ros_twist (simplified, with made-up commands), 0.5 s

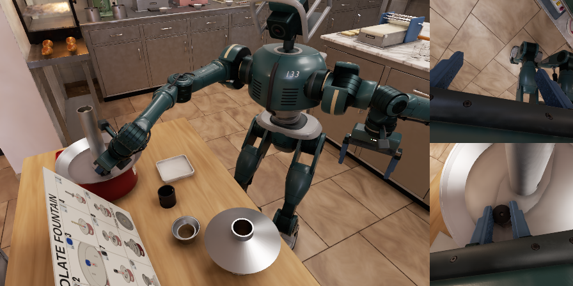R 679 -308 129, 15 -69 -71, -98 -21 0, 25. L 279 359 151, 0 0 -100, 0 -100 0, 110. Base. Camera 1003 349 668, -66 -47 -58, -56 83 -2

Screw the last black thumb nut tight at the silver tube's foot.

right_twist: {linear: {x: 0.002, y: 0.001, z: -0.001}, angular: {x: 0.00, y: 0.00, z: 0.02}}
right_gripper: {position: 0.040}
left_twist: {linear: {x: 0.000, y: 0.000, z: 0.000}, angular: {x: 0.00, y: 0.00, z: 0.00}}
left_gripper: {position: 0.110}
cmd_vel: {linear: {x: 0.000, y: 0.000}, angular: {z: 0.000}}
